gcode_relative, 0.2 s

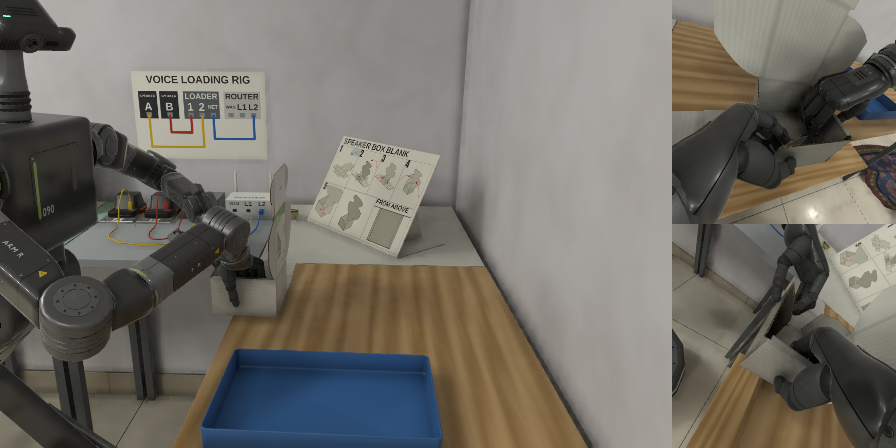R 417 50 35, 0 0 -100, -4 100 0, 3, tips 16 42 121, 21 60 124, 4 61 124, -12 62 120, -27 62 109. L 358 153 57, 3 -82 -58, -100 -5 1, 13, tips 15 -35 123, 21 -63 125, 4 -64 124, -12 -61 122, -27 -63 109. Base. Camera 769 -998 555, -13 94 -31, 99 14 0

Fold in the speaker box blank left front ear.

T1 G91 G1 X0.0 Y0.0 Z0.0 A0.0 B0.0 C0.0 S0.3
T2 G91 G1 X-3.2 Y28.1 Z0.9 A0.0 B0.0 C0.0 S13.8
T2 M100 (thumb) -0.1 0.3 -1.2
T2 M100 (index) -0.4 -1.5 0.0
T2 M100 (middle) 0.0 -2.5 -0.1
T2 M100 (ring) 0.0 -2.4 0.0
T2 M100 (little) 0.0 -2.4 0.0
